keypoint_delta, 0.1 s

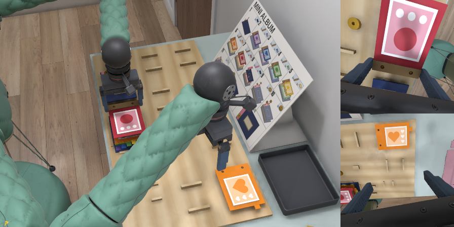R 78 827 676, 0 100 0, 39 0 -92, 110. L -170 996 994, 0 100 0, -97 0 -23, 100. Camera 1065, -1 72 69, 100 2 0

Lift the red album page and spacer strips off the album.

R500500500500500500500500500 L497481512510501503491501498
